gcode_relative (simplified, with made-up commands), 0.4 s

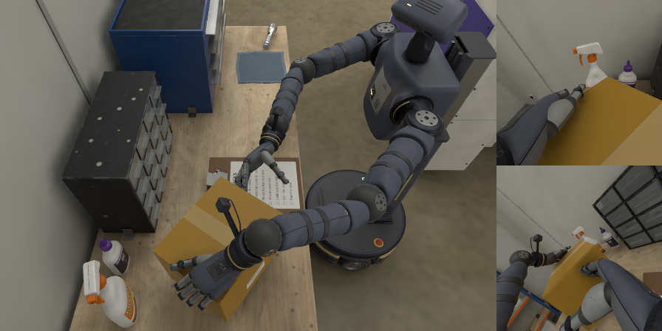R 526 403 199, -28 95 -11, 96 29 0, 96, tips 15 -12 123, 20 103 125, 4 105 125, -12 108 122, -28 104 102. L 674 637 177, 24 -21 -95, -76 -64 -5, 0, tips 65 -96 80, 22 -87 106, 5 -84 111, -14 -79 106, -33 -72 91. Camera 561 902 962, 1 -60 -80, -100 -1 0

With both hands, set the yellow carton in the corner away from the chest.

T1 G91 G1 X18.7 Y-8.0 Z-4.1 A-0.6 B1.6 C-3.7 S96.0
T1 M100 (index) 0.6 2.3 -0.5
T1 M100 (middle) -0.2 1.1 0.4
T2 G91 G1 X0.3 Y0.1 Z0.6
T2 M100 (index) -0.2 3.7 -2.0
T2 M100 (middle) 0.0 0.5 -1.0
T2 M100 (little) 0.3 2.8 -0.6
